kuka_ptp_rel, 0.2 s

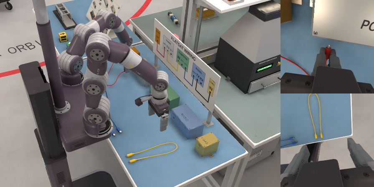R joints 29 2 -5 133 0 50 -29, 291 -315 316, 0 0 -100, 0 -100 0, 94. L joints 26 48 24 78 0 30 -25, 460 384 49, 0 -1 -100, 2 -100 1, 12. Torso joints 793. Base. Camera -223 -1150 1349, 34 66 -67, 90 -45 1

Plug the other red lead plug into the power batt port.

R: PTP_REL {A1 -0.01, A2 -0.05, A3 -0.01, A4 0.04, A5 0.00, A6 0.01, A7 0.01}
L: PTP_REL {A1 -0.30, A2 1.02, A3 -0.41, A4 -1.20, A5 0.18, A6 0.38, A7 0.35}
L: GRIP(0.3)
